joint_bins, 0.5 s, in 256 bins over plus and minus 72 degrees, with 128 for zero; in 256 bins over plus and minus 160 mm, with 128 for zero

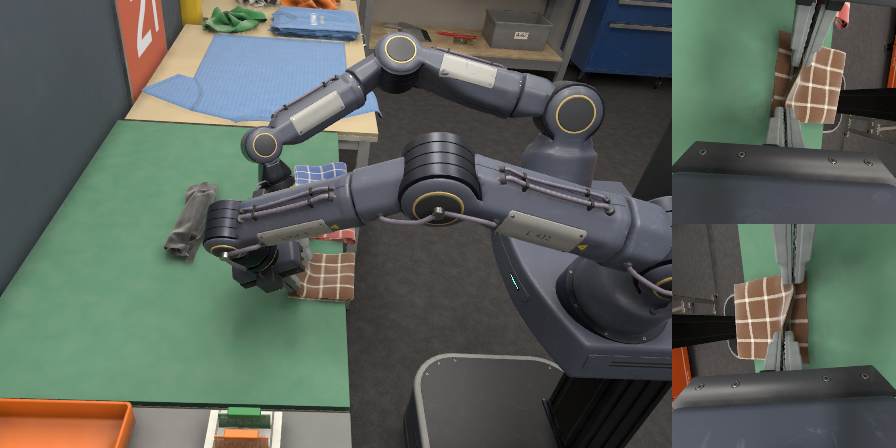R joints 9 79 35 52 -28 80 -62, 549 -40 768, -40 38 -83, 90 -1 -44, 3. L joints -7 78 -5 42 11 84 -80, 569 41 769, -41 -37 -83, -90 1 44, 2. Torso joints 474. Base. Camera 547 726 1443, -5 -79 -61, -100 1 7

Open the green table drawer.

128 128 128 128 128 128 128 36 128 128 128 128 128 128 128 38 128 128 128 128
